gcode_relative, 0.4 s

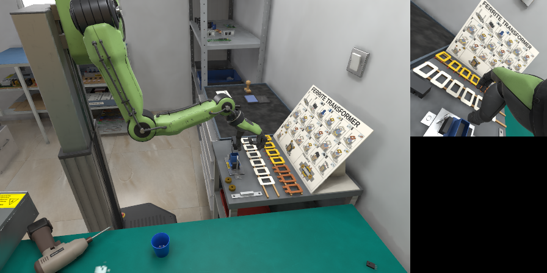R 536 -238 941, 1 -6 -100, 99 -16 2, 62, tips 15 8 124, 24 85 125, 7 85 125, -10 40 66. Base. Camera 159 -985 1519, 22 81 -54, 97 -26 -1

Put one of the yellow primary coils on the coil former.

G91 G1 X91.1 Y-13.2 Z-10.3 A-0.5 B0.2 C0.5 S61.5
